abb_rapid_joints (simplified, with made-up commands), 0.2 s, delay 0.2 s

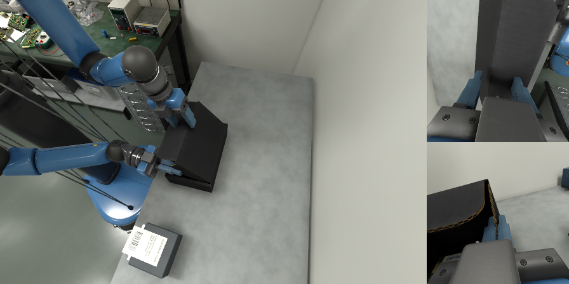R joints -36 -2 76 -108 -37 117, 558 -25 129, 100 2 -4, 2 -100 -5, 6. L joints -17 14 110 -7 -108 -72, 535 103 215, 30 2 -96, -95 -7 -30, 56. Torso joints 781. Base. Camera 758 -195 733, -19 44 -88, 94 33 -4
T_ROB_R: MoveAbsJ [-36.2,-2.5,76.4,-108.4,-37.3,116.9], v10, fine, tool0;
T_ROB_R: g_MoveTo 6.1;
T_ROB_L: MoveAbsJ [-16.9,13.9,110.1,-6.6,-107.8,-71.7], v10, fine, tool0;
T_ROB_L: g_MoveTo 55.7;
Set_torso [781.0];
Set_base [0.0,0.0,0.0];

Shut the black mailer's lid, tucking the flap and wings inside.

T_ROB_R: MoveAbsJ [-36.2,-2.4,76.6,-107.7,-37.3,116.2], v20, fine, tool0;
T_ROB_R: g_MoveTo 3.7;
T_ROB_L: MoveAbsJ [-14.9,17.7,101.3,-3.2,-109.3,-72.1], v200, fine, tool0;
T_ROB_L: g_MoveTo 56.1;
Set_base [0.2,0.0,0.0];
